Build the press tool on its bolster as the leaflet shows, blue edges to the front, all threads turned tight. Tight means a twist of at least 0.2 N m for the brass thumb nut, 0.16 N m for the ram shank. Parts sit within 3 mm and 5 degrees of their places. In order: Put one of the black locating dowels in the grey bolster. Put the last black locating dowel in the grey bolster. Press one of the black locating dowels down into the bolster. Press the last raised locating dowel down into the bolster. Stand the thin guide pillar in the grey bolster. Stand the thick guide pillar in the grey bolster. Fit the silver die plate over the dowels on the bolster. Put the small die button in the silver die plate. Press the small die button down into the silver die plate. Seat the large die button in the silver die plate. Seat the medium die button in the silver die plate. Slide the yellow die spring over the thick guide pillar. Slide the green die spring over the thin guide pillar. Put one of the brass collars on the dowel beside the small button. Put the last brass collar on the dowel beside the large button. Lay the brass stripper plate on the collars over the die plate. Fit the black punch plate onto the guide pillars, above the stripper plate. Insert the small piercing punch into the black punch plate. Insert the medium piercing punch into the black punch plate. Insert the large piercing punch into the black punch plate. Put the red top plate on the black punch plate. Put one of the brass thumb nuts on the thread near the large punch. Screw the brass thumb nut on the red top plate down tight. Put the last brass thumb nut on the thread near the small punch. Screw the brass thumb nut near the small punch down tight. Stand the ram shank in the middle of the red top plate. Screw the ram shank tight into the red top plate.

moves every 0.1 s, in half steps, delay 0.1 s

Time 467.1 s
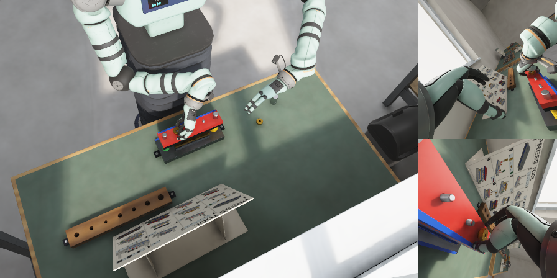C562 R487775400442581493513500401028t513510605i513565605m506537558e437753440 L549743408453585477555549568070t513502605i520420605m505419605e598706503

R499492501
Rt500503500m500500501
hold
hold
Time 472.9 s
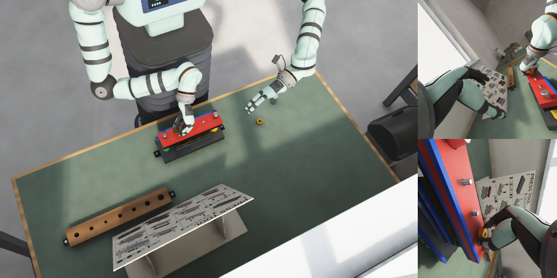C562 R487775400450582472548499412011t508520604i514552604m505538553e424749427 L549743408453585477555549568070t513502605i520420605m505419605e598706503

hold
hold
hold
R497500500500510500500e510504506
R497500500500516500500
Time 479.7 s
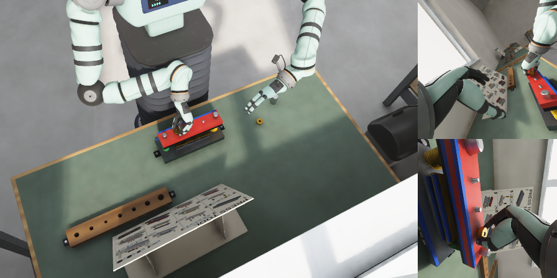C562 R486775400457582462567500426011t511521604i513552605m506537554e417742417 L549743408453585477555549568070t513502605i520420605m505419605e598706503

R499500499499524499500
R497500500499514501500
Rt510538482i507467481
hold
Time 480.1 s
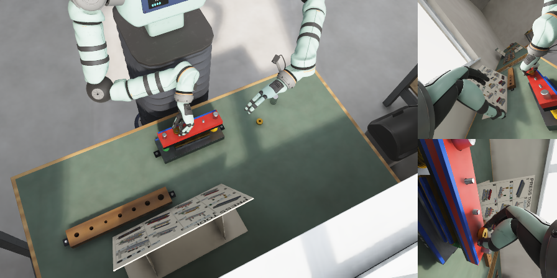C562 R487775400452582469554500416011t508520604i514552604m506538553e422747424 L549743408453585477555549568070t513502605i520420605m505419605e598706503

hold
hold
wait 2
R497498500501508499500t511538481
R497500500501516499500
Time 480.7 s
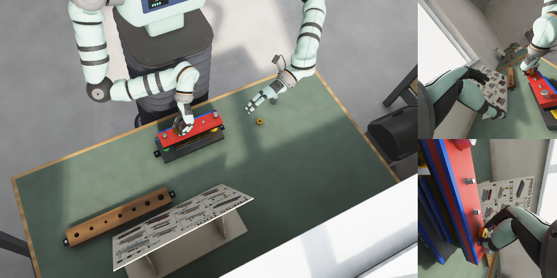C562 R487775400451582469553499415011t508520604i513552604m506538553e422747424 L550743408453585477555549568070t513502605i520420605m505419605e598706503

R497500500501512501500
hold
Rt513539481i507468482
R496498502500502500500
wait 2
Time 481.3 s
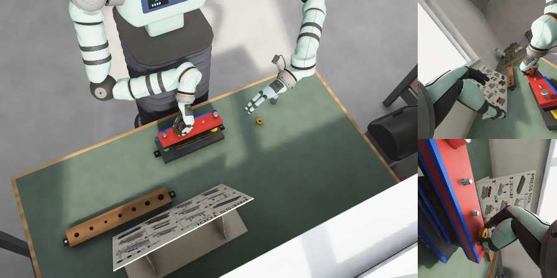C562 R487775400450582472548500412011t508520604i513552604m506538553e424748427 L549743408453585477555549568070t513502605i520420605m505419605e598706503

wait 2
R497500500500512500500t514539480
R497500500500520500500
R496500502501514501500
hold
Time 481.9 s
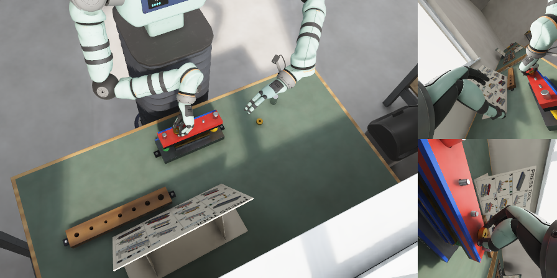C562 R487775400449582474544499410011t508520604i514552604m506538553e426750430 L549743408453585477555549568070t513502605i520420605m505419605e598706503

hold
R504498504500502500500t512536481
hold
hold
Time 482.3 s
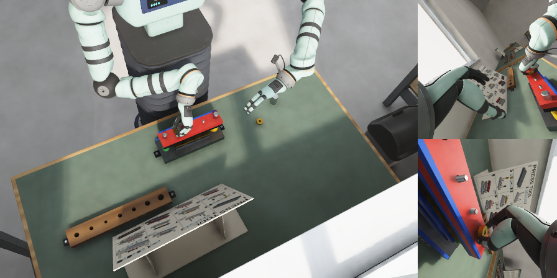C562 R485775400447582477540500408010t512522604i513552605m506538553e426751431 L549743408453585477555549568070t513502605i520420605m505419605e598706503

hold
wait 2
R506500502500510500500
R506500502500518500500
R507498504499514499500
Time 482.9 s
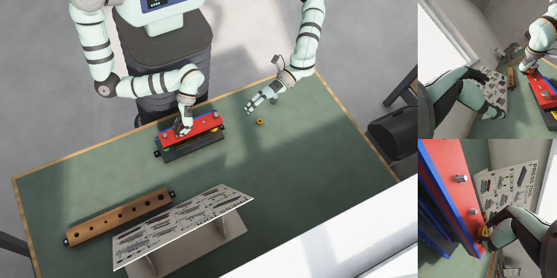C562 R485775400446581479537500407010t512522604i513552605m506538553e427751432 L549743408453585477555549568070t513502605i520420605m505419605e598706503

hold
hold
hold
hold
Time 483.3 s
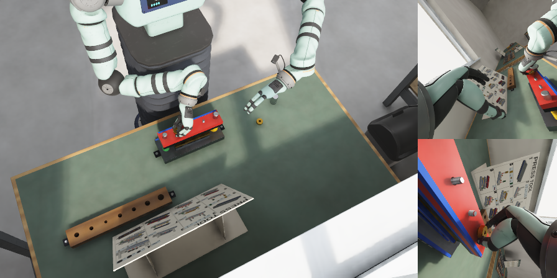C562 R485775400445581481532499405010t511522604i513552605m506538553e429752434 L549743408453585477555549568070t513502605i520420605m505419605e598706503

hold
R506498502501508499500
R506498502501516499500
R507498504500512500500
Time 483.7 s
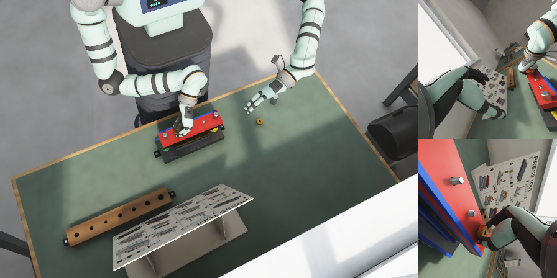C562 R485775399445582482530500405009t511522604i513552605m506538553e430752435 L549743408453585477555549568070t513502605i520420605m505419605e598706503

Rt505533484i507467480e511498499
hold
hold
hold
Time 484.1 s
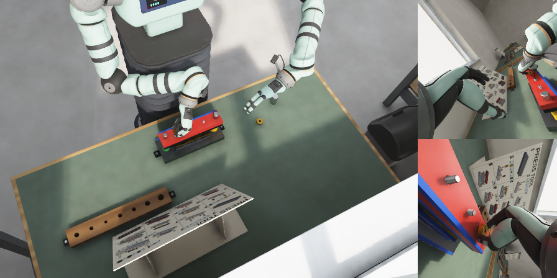C562 R484776399444581485525500403006t510525603i513551605m506538553e431753436 L548743408453585477555549568070t513502605i520420605m505419605e598706503

Rt505521492i504479490
Rt502503499i501496499
Rt501499500i500501500
Rt501499500i500501500
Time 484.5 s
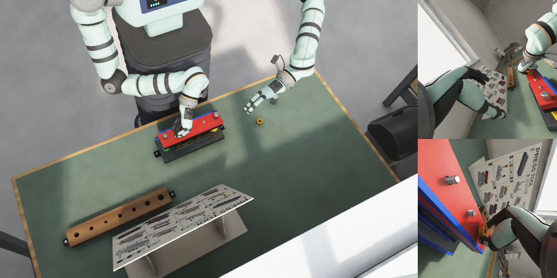C562 R485776399444581485525499403007t508524603i513551605m506538553e431753436 L549743408453585477555549568070t513502605i520420605m505419605e598706503

Rt501499500i500501500
Rt502500499i500500499
Rt503496500i500506500m500500502
Rt505493501i500510500m500499506
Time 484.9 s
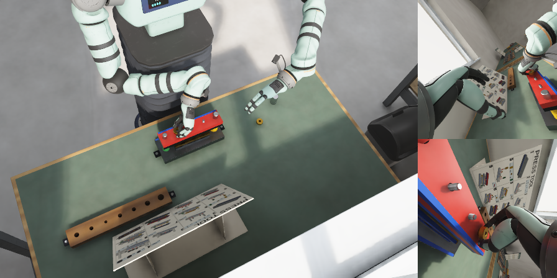C562 R486776400444581485525500403014t508520603i512555605m506538553e432753437 L550743408453585477555549568070t513502605i520420605m505419605e598706503

Rt506493501i501510500m500498506
Rt503496501i500505500m500499506
Rt501500500i500501500m500500504
hold
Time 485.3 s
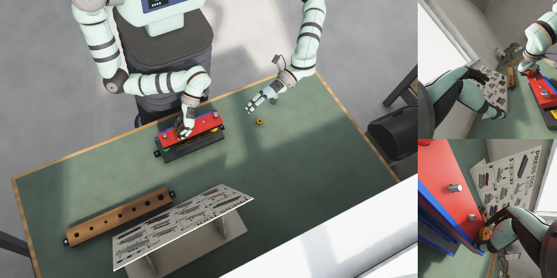C562 R486776400444582485525500403024t513513604i513565605m506536559e432753437 L550743408453585477555549568070t513502605i520420605m505419605e598706503

Rt500501500
R499494501
R497492500m500500501
hold
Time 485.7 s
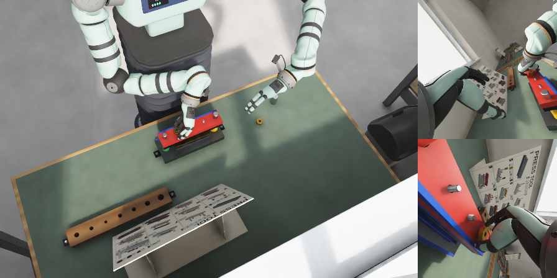C562 R487775400444582485525500403024t513514604i513565605m506536562e432753437 L549743408453585477555549568070t513502605i520420605m505419605e598706503

hold
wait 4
R499478501
R501462499
R512460484
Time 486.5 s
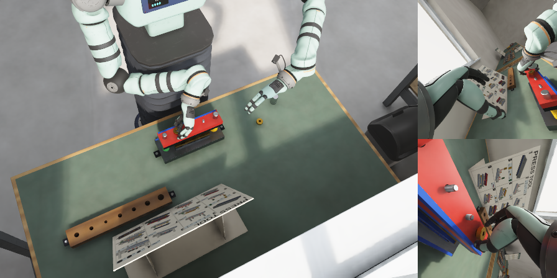C562 R487773400444582485525500403024t513514604i513565605m506536562e433753438 L549743408453585477555549568070t513502605i520420605m505419605e598706503

R528466466
R546482439
R562498421
R559504421
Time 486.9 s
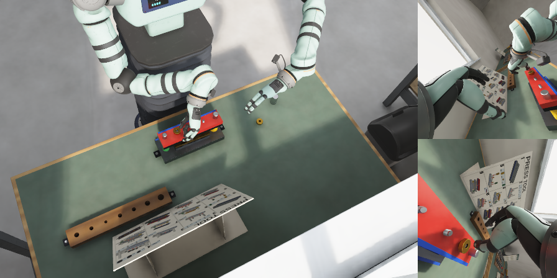C562 R491767394444582486525500403024t513514604i513565605m506536562e441748432 L549743409453585476555549568070t513502605i520420605m505419605e598706503

R545506433e533438436
R523506453
R500506476
R473508506
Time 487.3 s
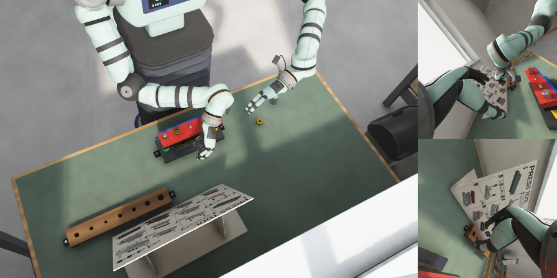C562 R504769377443581486524500403024t513514604i513565605m506536562e449736419 L550743408453585477555549568070t513502605i520420605m505419605e598706503

R455506527
R458504530
R470502522
R484500512
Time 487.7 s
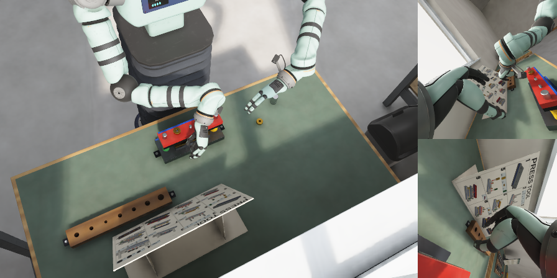C562 R497771381444582485525500403024t513514604i513565605m506536562e442741422 L549743408453585477555549568070t513502605i520420605m505419605e598706503

hold
hold
hold
R497498500 B500501500
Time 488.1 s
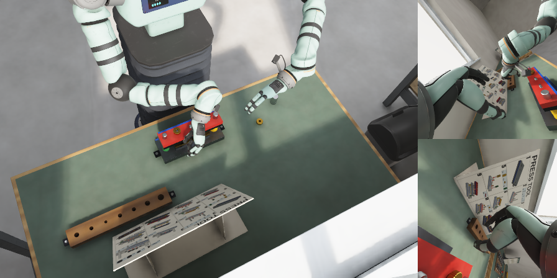C562 R495771382444582485525500403024t513514604i513565605m506536562e441743423 L550743408453585477555549568070t513502605i520420605m505419605e598706503

B500509500
B499523500
B498537500
B498547500
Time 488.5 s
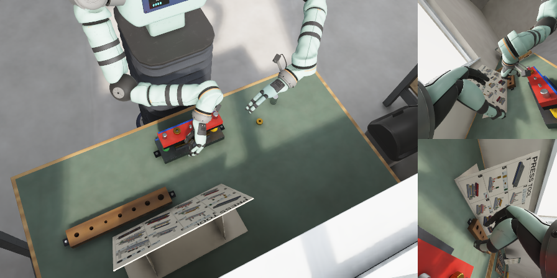C562 R497771383445582486525500403024t513514604i513565605m506536562e445743425 L551743409454586477556548568070t513502605i520420605m505419605e602706505

B498552500
B498551500
B499544500
B499532500
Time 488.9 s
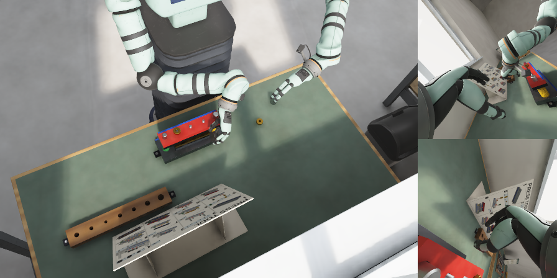C562 R517771394444581485525500403024t513514604i513565605m506536562e464743436 L571743420453585476555549568070t513502605i520420605m505419605e621706516

B499516501
hold
hold
hold
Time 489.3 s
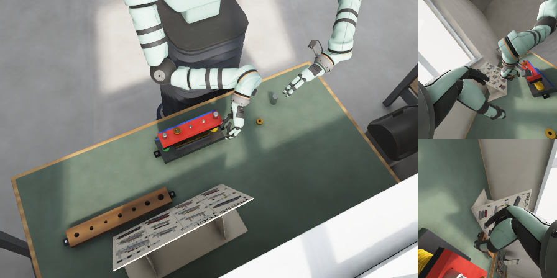C562 R527771399444581485525500403024t513514604i513565605m506536562e471743439 L581743425453585476555549568070t513502605i520420605m505419605e629706519

hold
hold
hold
hold
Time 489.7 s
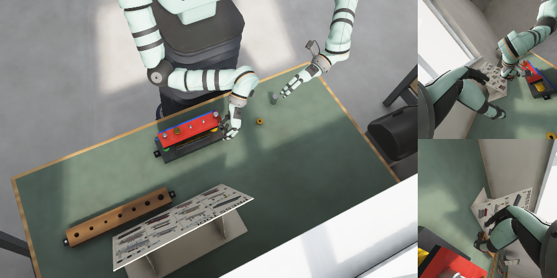C562 R526771398444582485525500403024t513514604i513565605m506536562e472743440 L580743425453585477555549568070t513502605i520420605m505419605e629706520

hold
hold
R496498502501498499500
R511502512500488494500
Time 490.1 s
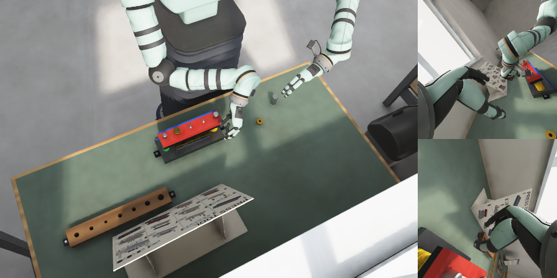C562 R526771399444582485525500403024t513514604i513565605m506536562e472743440 L581743425453585477555549568070t513502605i520420605m505419605e629706520

R527508524502474489500
R545516540506454481500
R560524553510438474500
R566530558517430472500
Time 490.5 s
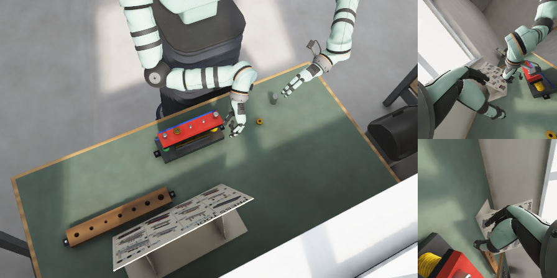C562 R531773402452585479539499408024t513514604i513565605m506536562e467741436 L581743425453585476555549568070t513502605i520420605m505419605e629706520

R569532558524426473500e477454448
R572532558530424478500
R573530556531426482500
R571532552533428487500
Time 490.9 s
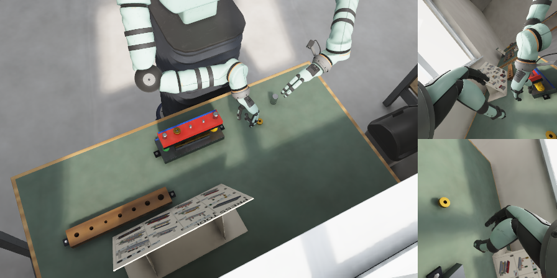C562 R550782416486596475585499447024t513514604i513565605m506536562e463733426 L580743425453585476555549568070t513502605i520420605m505419605e629706520

R567534548532430491500
R547538534528440495500
R527542518523454499500
R512536505513474498500
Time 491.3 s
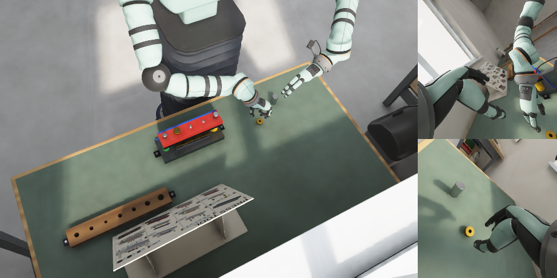C562 R564791427499600494600501495024t513514604i513565605m506536562e471725421 L581743425453585476555549568070t513502605i520420605m505419605e629706520

R501524499
R496510502501498499500
hold
R497498500
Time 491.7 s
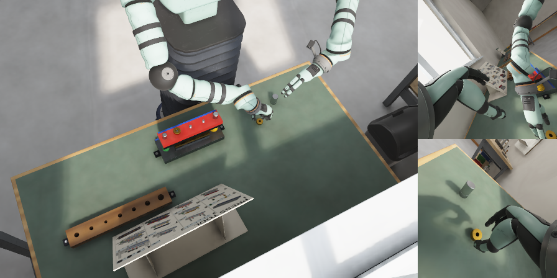C562 R566797428500600500600500507024t513514604i513565605m506536562e475724422 L581743425453585477555549568070t513502605i520420605m505419605e629706520

hold
hold
hold
hold
R497496503
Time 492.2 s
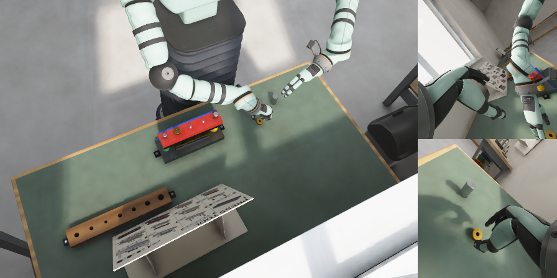C562 R566797427500600500600500507024t513514604i513565605m506536562e476724422 L581743425453585476555549568070t513502605i520420605m505419605e629706520

hold
R497496503
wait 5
R499510501
R499522501
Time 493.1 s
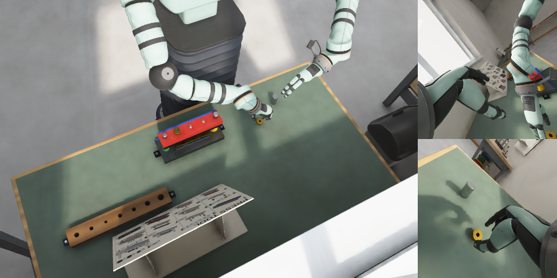C562 R566797428500600500600500507024t513514604i513565605m506536562e476724422 L581743425453585476555549568070t513502605i520420605m505419605e629706520

R499522504
R497518503
R499510501
hold
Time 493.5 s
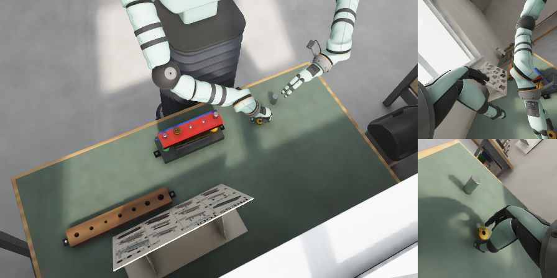C562 R566802428500600500600500507024t513514604i513565605m506536562e477726425 L581743425453585476555549568070t513502605i520420605m505419605e629706520

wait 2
Rt500504500i500495500
hold
Rt500504500i500495500
Rt499504500i500495500
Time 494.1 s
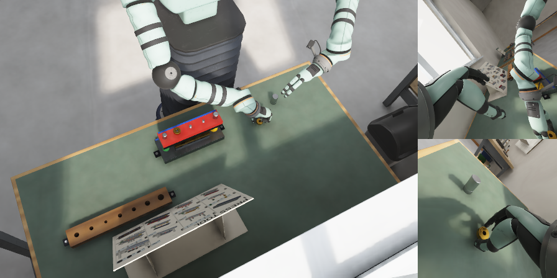C562 R566803428500600500600500507020t513516604i513561605m506536562e478726425 L581743425453585476555549568070t513502605i520420605m505419605e629706520

hold
Rt500503500i500495500
Rt500503500i500495500
Rt500499500i500499500
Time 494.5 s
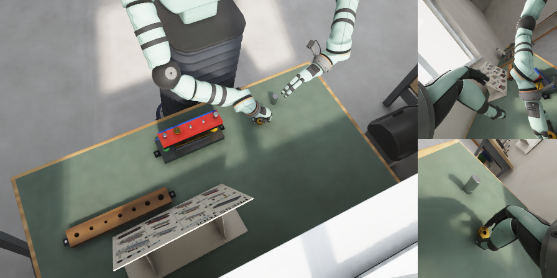C562 R566803428500600500600500507014t512519604i513557605m506536562e478726425 L581743425453585476555549568070t513502605i520420605m505419605e629706520

Rt501505499i501495498m500500499
Rt501512497i502489496m500500497
Rt501517496i502485495
Ri502487496m500500497
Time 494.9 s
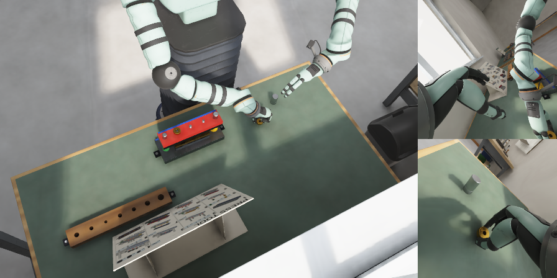C562 R566803428500600500600500507012t513520604i513554605m506536561e478726425 L581743425453585476555549568070t513502605i520420605m505419605e629706520

Ri502486496m500500497
hold
Rt502515496m500500497
hold
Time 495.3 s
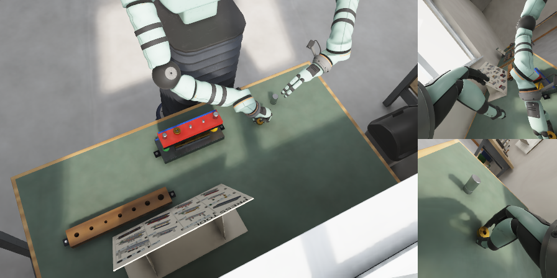C562 R566803428500600500600500507011t512521604i513555605m506536557e478726425 L581743425453585476555549568070t513502605i520420605m505419605e629706520

hold
R497482500500492500500m500500498
R494468500500480500500
R484458497501458501500
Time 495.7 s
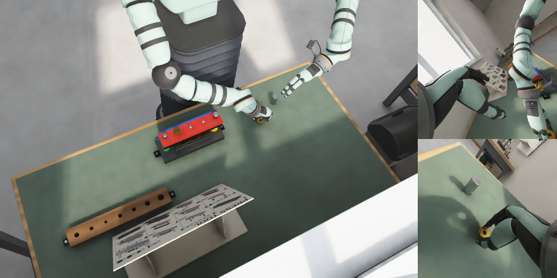C562 R566801428500600500599500511011t513521604i513555605m506536555e478725424 L581743425453585476555549568070t513502605i520420605m505419605e629706520

R473450495501434501500m500501498
R461450493501422499500
R453456490501420499500
R447460488501420499500
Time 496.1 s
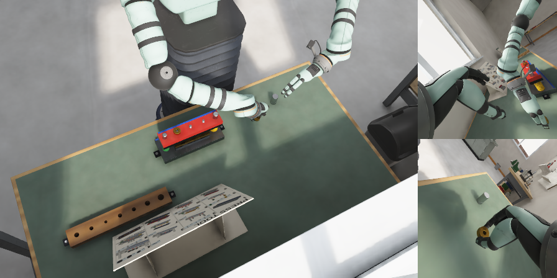C562 R560791426500600500582500557012t513521604i513555605m506537553e476720420 L581743425453585476555549568070t513502605i520420605m505419605e629706520

R445460486500420500500
R445460486501418501500
R447462488501418501500
R448462486499420501500
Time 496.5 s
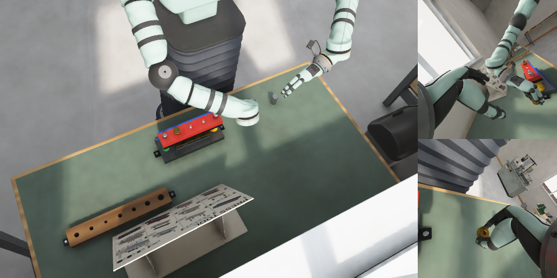C562 R549783423501600500534499594012t513521604i513555605m506537553e476717418 L581743425453585476555549568070t513502605i520420605m505419605e629706520

R445462486499420501500
R445462486500420503500e521466492
R444462485500418503500e515464489
R444462485499420501500e506468487
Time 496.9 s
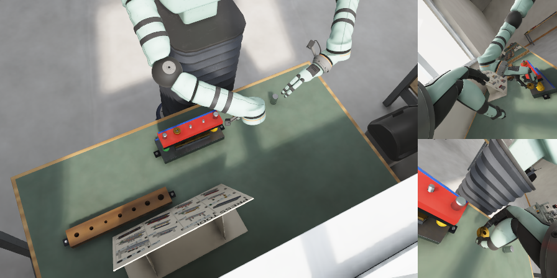C562 R537775420501600500473500596012t513521604i513555605m506537553e480711417 L581743425453585476555549568070t513502605i520420605m505419605e629706520

R445462486500420500500
R445462486500420503500
R445462486500420503500
R445464486499420501500
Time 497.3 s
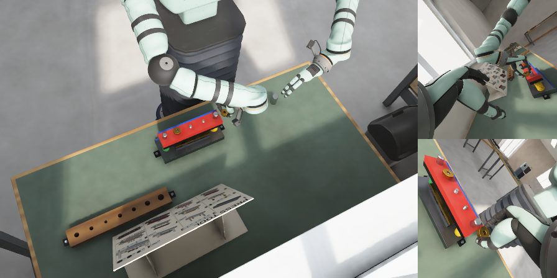C562 R526767416501600500423500563012t513521604i513555605m506537553e478704413 L581743425453585476555549568070t513502605i520420605m505419605e629706520

R444464485499420501500e472458481
R444470485499420501500e468448479
R444480485499422501500e462458483
R451502489500428503500e461488490
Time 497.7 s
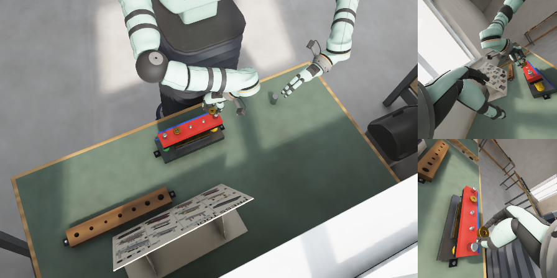C562 R514761413501600500400501507012t513521604i513555605m506537553e471695408 L581743425453585476555549568070t513502605i520420605m505419605e629706520

R464524492500434503500e467522498
R480534496500444500500
R492530501500458500500e482536505
R496524502500478500500e496520504
